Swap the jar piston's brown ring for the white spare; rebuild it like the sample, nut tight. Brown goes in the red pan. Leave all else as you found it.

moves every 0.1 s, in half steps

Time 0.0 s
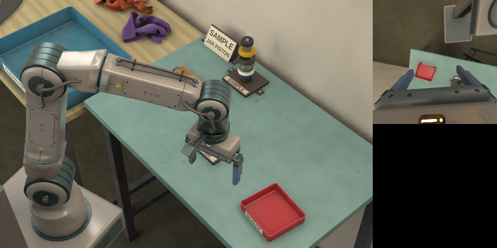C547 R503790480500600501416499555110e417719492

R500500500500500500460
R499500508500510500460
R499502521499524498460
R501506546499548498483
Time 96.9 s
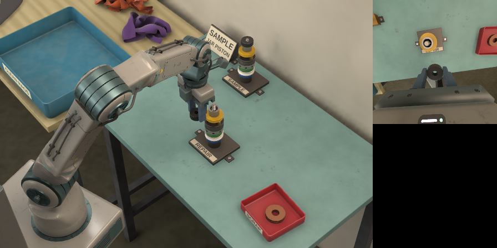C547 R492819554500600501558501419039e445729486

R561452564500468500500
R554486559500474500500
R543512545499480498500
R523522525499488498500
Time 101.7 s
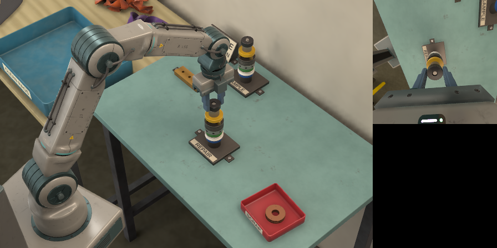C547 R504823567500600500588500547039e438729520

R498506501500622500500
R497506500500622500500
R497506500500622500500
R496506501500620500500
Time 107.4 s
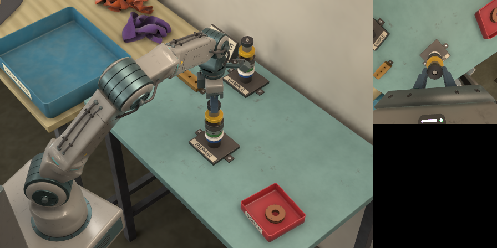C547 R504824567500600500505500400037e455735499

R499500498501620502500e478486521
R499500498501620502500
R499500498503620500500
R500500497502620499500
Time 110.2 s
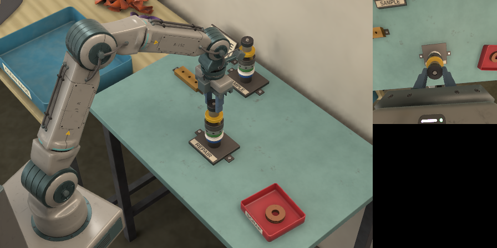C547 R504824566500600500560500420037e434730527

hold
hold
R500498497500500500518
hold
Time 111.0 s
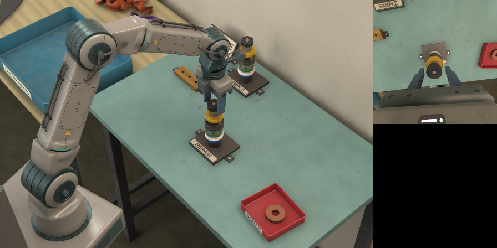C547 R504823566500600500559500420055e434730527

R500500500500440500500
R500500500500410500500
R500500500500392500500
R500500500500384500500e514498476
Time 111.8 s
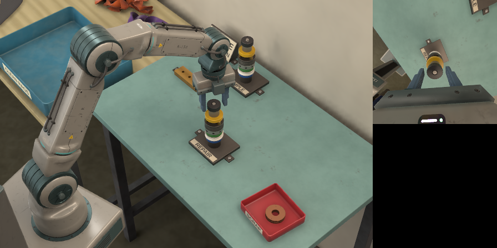C547 R504824566500600500594500534055e438730520

R500500500500382500500
R500500500500382500500
R500500500500384500500
R500500500500384500500e516502479
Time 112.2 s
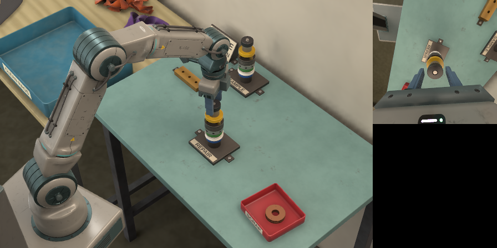C547 R504824566500600500539500592055e440730517

R498500501500382500500
R500500500500382500500
R499500498499382498500
R500500500499382498500
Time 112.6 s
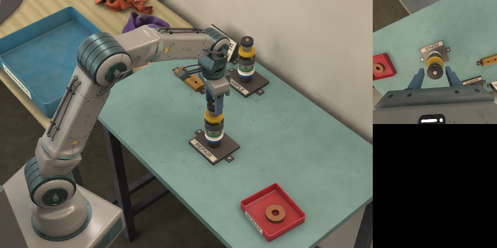C547 R504824566500600501451500587055e443730513

R500500500499382498500
R500500500498382501500e521506478
R499500498498382501500
R500500500500382500500
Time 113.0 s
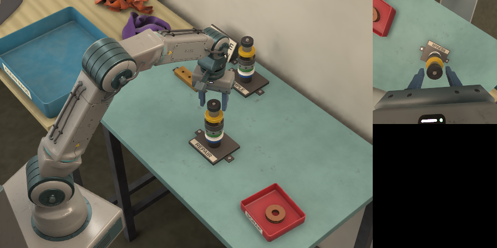C547 R504824567500600500406500533055e446731509

R500502500500384500500
R500500500499384498500
R500500500499382498500e521510475
R500500500500382500500
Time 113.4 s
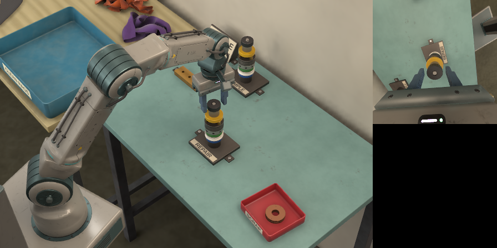C547 R504824567500600500417500445055e449732505

R500500500500382500500
R500500500500382500500
R498500501499382498500
R500500500499384498500
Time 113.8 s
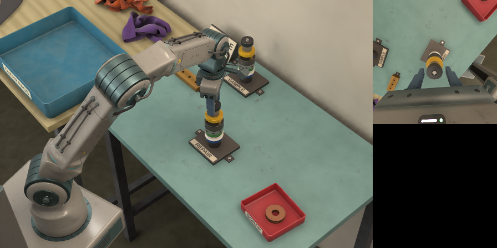C547 R504824567500600500474500403055e454735500

R502500499499386498500e530520470
R502500499500398500500
R502500499500418500500
R500500500500452500500
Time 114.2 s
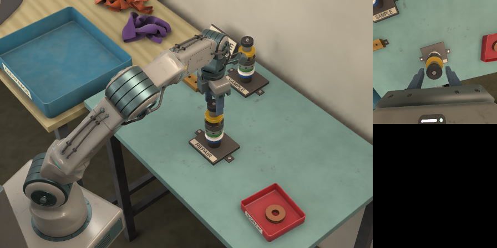C547 R504824566500600501552501415055e459739495

R498500501
hold
R500500500500500500460
R500500500500500500460
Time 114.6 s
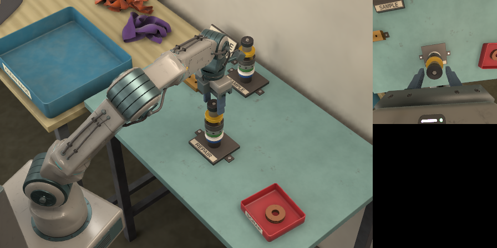C547 R504824567500600501559500419055e460739494

R500500500500500500460
R500500497500500500490
R500500500500506500490
R500500500500530500490
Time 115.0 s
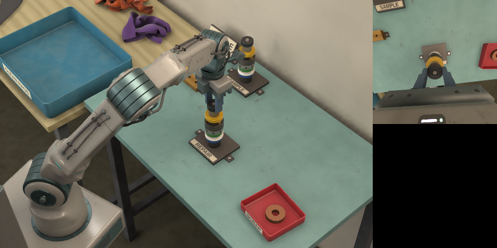C547 R504824567500600501559501419037e460739494

R500500500500560500500
R500500500500588500500
R500500500501608502500
R499500498501616502500
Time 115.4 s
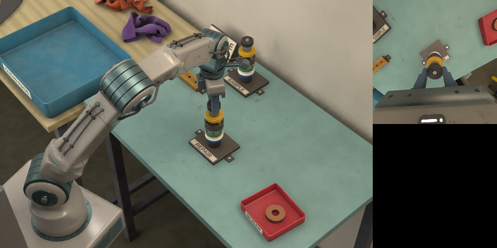C547 R504824567500600500507500400037e456736498

R499500498501618502500
R499502498501618502500
R499502498501618502500
R499502498503618500500
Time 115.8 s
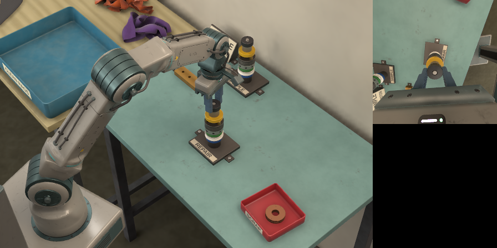C547 R504824567500600500432500427037e451733504

R499502498503618500500e483492517
R499502498502618499500
R499502498500618500500
R499502498500618500500
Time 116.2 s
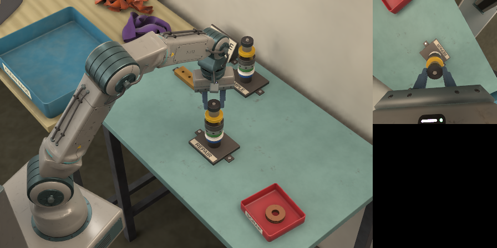C547 R504824567500600500400500500037e447731508

R499502498500618500500
R499502498502616499500
R499502498502616499500
R499502498501618502500
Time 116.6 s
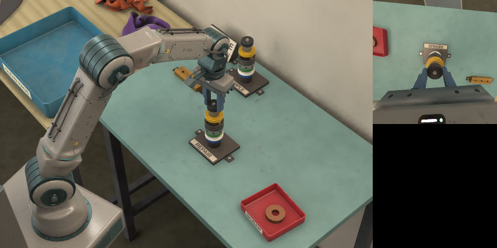C547 R504824567500600500425500566037e443730513

R499502498501618502500
R499502498501618502500e490498513
R499502498501618502500
R499502498503618500500
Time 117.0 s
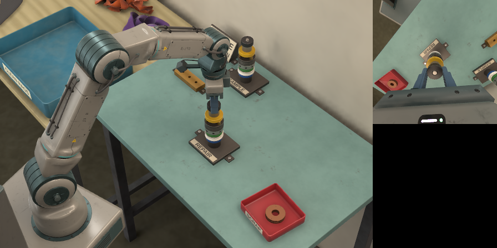C547 R504824567500600500497500600037e441730516

R499502498503618500500
R499502498502618499500
R499502498500618500500
R499502498500618500500
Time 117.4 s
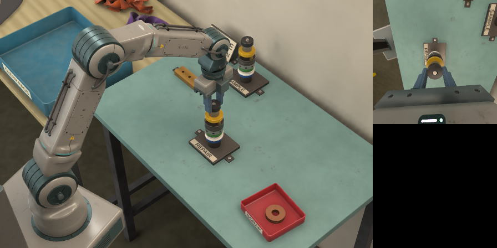C547 R504824566500600500578500563037e438730520

R499502498502618499500
R499502498502618499500e492500512
R499502498500618500500
R499502498500618500500
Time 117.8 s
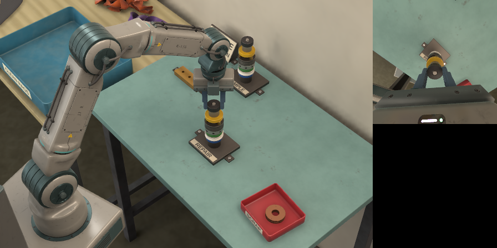C547 R504824566500600500599500486037e436730523

R500502497500616500500
R502502499500602500500
R502502499500582500500
R502502499500548500500
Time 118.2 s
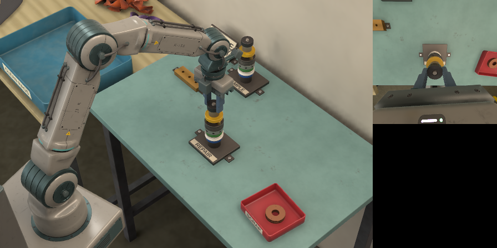C547 R504824566500600500570500429037e434730527

R502502499500520500500
hold
hold
R502502499500498500518
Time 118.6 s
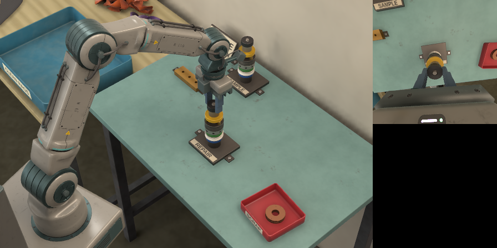C547 R504824566500600500559500419037e434730527

hold
hold
hold
R498498501500496500500
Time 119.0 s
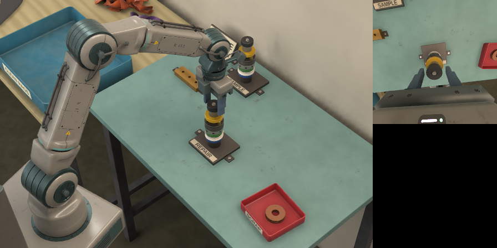C547 R505824566500600500559500419055e434730527

R500500500500470500500
R500500500500440500500
R500500500500410500500
R500498500500392500500
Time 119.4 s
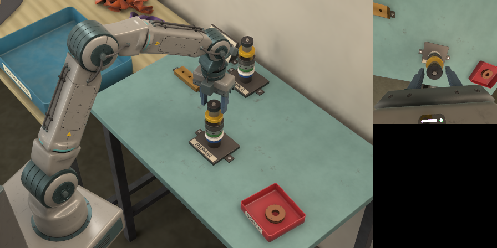C547 R504824566500600500589500454055e435730526

R499500498500384500500
R500500500500382500500e515498474
R500500500500382500500
R502500499500382500500
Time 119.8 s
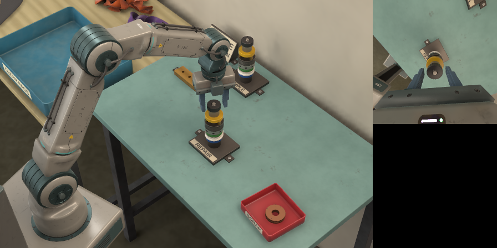C547 R504824566500600500597500524055e437730521

R500500500500382500500
R498500501500380500500
R500500500500380500500
R500500500500382500500
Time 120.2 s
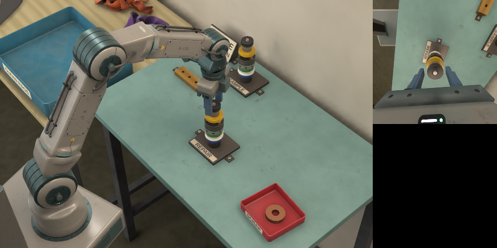C547 R504824566500600500548500588055e439730518

R500500500500382500500
R500500500500382500500
R500500500498382501500e518504477
R500500500497382500500
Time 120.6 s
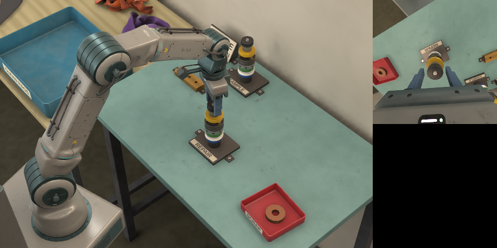C547 R504824566500600500468500595055e442730514

R500500500499382498500
R500500500500382500500
R500500500500382500500
R502500499500380500500
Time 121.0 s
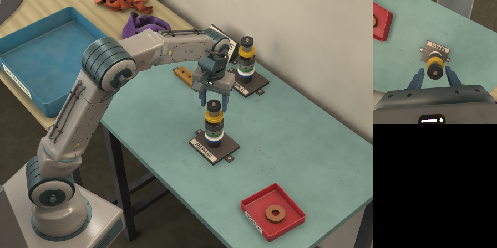C547 R504824566500600500409500541055e445731510

R499500498500380500500e521506475
R499500498499382498500
R500500500499382498500
R500500500499382498500
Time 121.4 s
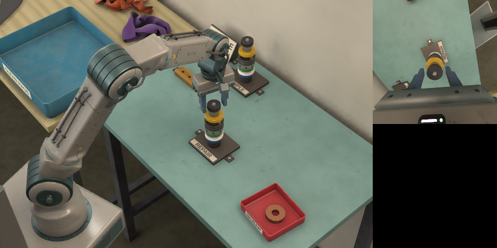C547 R504825566500600500413500451055e449732506

R500500500500382500500
R502500499500384500500e525514474
R500500500499398498500
R500500500499418498500
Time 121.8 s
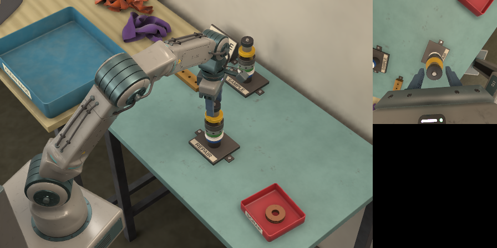C547 R504825566500600500464500407055e453734501

R498498501500452500500
R500500500500480500500
R500500500
R500500500500500500460
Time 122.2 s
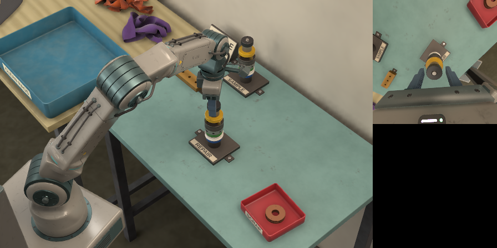C547 R504825566500600500485500401055e454735500

R500500500500502500460
R500500500500502500460
R499500498498500501490
R499500498498504501490
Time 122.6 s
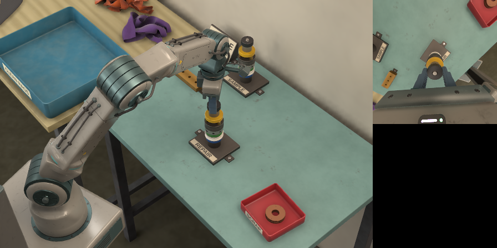C547 R504825567500600500485500401037e454735500

R499500498500530500490
R499500498500562500500
R499500498500590500500
R499500498501608502500
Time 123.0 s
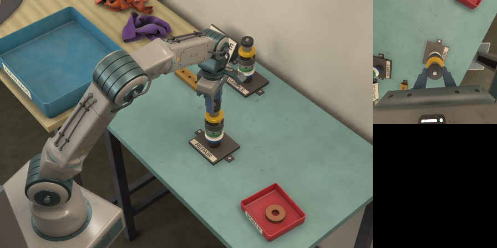C547 R504824567500600500443500418037e452734502

R499500498501618502500
R499502498501620502500e483492520
R499502498501620502500
R502502499501620502500
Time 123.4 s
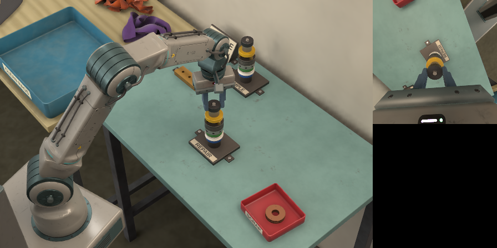C547 R504824566500600500401500487037e448732507

R502502499500620500500
R502502499500620500500
R502502499500620500500
R502502499502620499500
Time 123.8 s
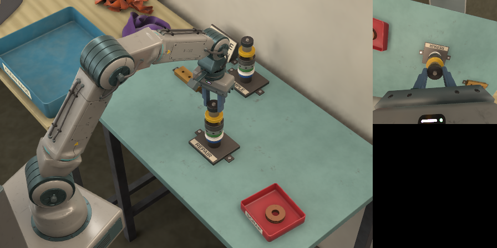C547 R504824566500600500417500556037e444731512

R502502499502620499500e489496515
R502502499502620499500
R502502499502620499500
R503502497502620499500
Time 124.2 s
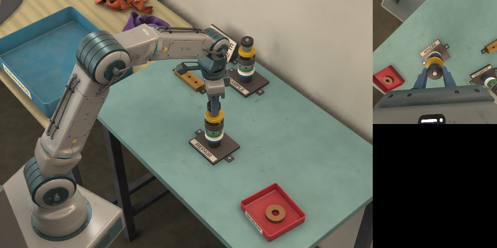C547 R504824567500600500497500600037e442730515

R503502497502618499500
R503502497502618499500
R503502497502620499500
R502502496502620499500
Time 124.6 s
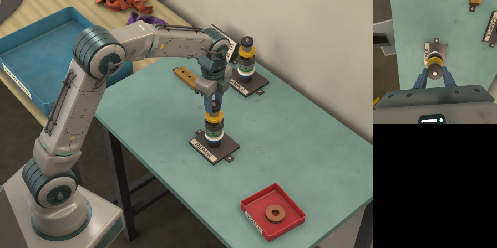C547 R504824567500600500571500570037e439730519

R502502496502620499500
R502502496502616499500
R502502496502606499500e492500509
R502502496500590500500
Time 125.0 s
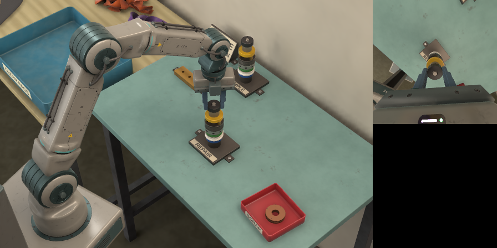C547 R504824567500600500600500501037e437730523

R502502496500570500500
R502502496500550500500
R502502496500528500500
hold
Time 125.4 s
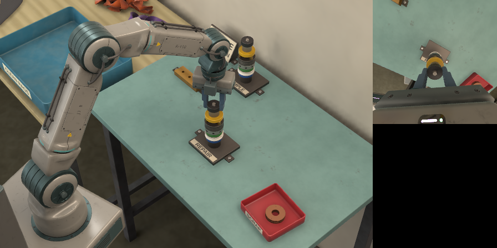C547 R504824567500600501596500471037e436730524

hold
R502502496500524500500
R502502496500550500500
R501502494500574500500
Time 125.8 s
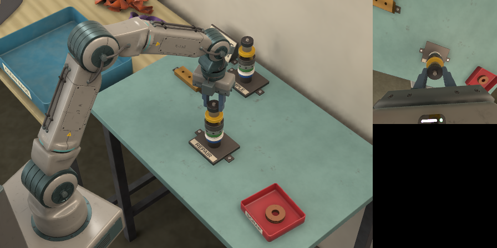C547 R504824567500600501587500451037e435730525

R501502494500582500500
R501502494498572501500
R501502494498556501500
R501502494498532501500e493504516
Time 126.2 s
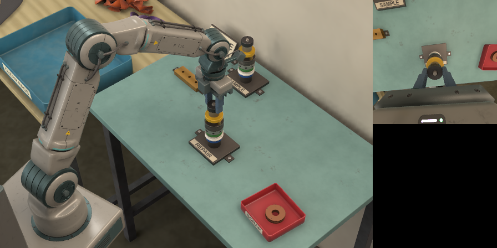C547 R504824567500600501558501419037e434730527

R499502496498516501500
hold
hold
R502502496497504500517
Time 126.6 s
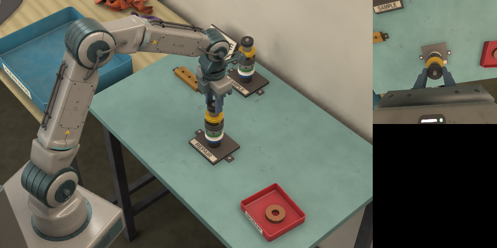C547 R504824567500600501556501417037e433730529

hold
hold
R498500501500500500500
R498500501500496500500
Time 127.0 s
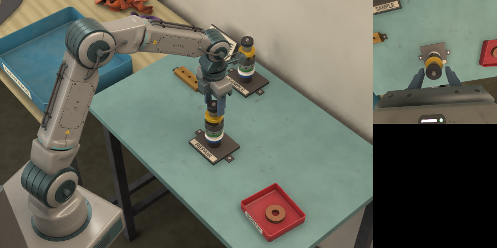C547 R505825566500600500555500416054e433731529

R500500500500476500500
R500500500500450500500
R500500500500426500500
R500498500500414500500
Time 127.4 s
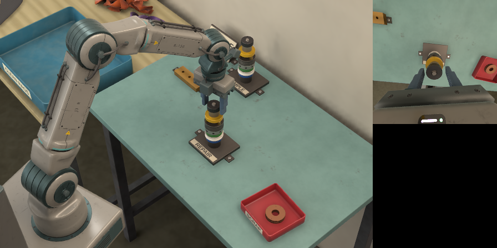C547 R505825566500600500582500443054e434730528

R502498499500418500500
R500498500500432500500
R500500500500458500500
hold
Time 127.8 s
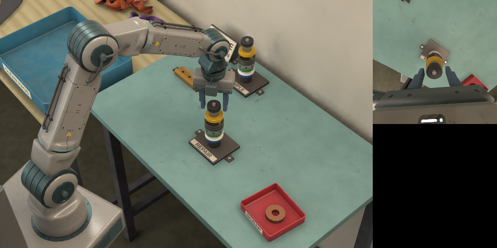C547 R505824566500600500598500480054e435730525

hold
R498500501500502500460
R498500501500502500460
R500500500500500500461
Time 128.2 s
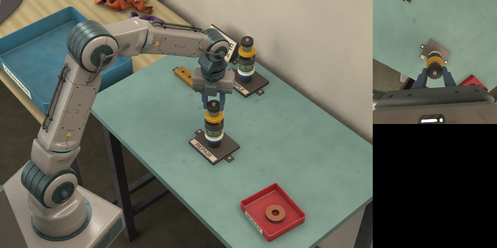C547 R504825566500600500598500480037e435730525

hold
R502500499500504500500
R502500499500522500500
R502500499500540500500
R502500499500550500500
